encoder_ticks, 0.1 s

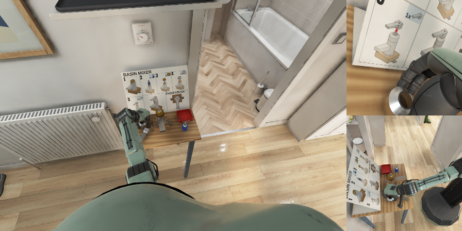R joints 7 28 59 -30 -64 55, 725 -158 876, 0 0 -100, 58 -81 0, 49, tips 20 22 149, 32 90 150, 9 90 150, -13 50 67. Torso joints 786. Camera 94 -36 1758, 53 -30 -80, -49 -87 0
2128,2365,2723,1711,1325,2675,49,20,22,149,32,90,150,9,90,150,-13,50,67,786

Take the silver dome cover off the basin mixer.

2129,2365,2721,1711,1328,2675,49,20,22,148,32,90,150,9,91,150,-14,50,67,785
